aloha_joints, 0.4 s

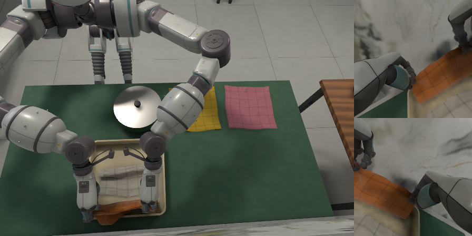R joints 136 20 -106 86 45 -63 86, 952 51 913, 30 0 -95, 95 -2 30, 0, tips 14 61 150, 28 57 153, 6 80 153. L joints -37 132 63 95 48 -43 71, 949 255 913, 31 -1 -95, -95 2 -31, 0, tips 24 -65 149, 30 -84 154, 6 -52 150. Torso joints 291. Base. Camera 1025 309 1850, -42 8 -90, 8 100 5
[-0.638, 2.305, 1.107, 1.650, 0.846, -0.745, 1.236, 0.00, 0.024, -0.065, 0.149, 0.030, -0.084, 0.154, 0.006, -0.052, 0.150, 2.375, 0.349, -1.850, 1.509, 0.779, -1.099, 1.495, 0.00, 0.014, 0.061, 0.150, 0.028, 0.057, 0.153, 0.006, 0.080, 0.153, 0.291, 0.000, 0.000, 0.000]

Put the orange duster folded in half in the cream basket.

[-0.647, 2.276, 1.112, 1.704, 0.764, -0.759, 1.294, 0.00, 0.025, -0.080, 0.141, 0.030, -0.068, 0.149, 0.007, -0.051, 0.149, 2.371, 0.364, -1.854, 1.564, 0.719, -1.126, 1.545, 0.00, 0.024, 0.083, 0.140, 0.029, 0.041, 0.145, 0.006, 0.073, 0.151, 0.291, 0.000, 0.000, 0.000]
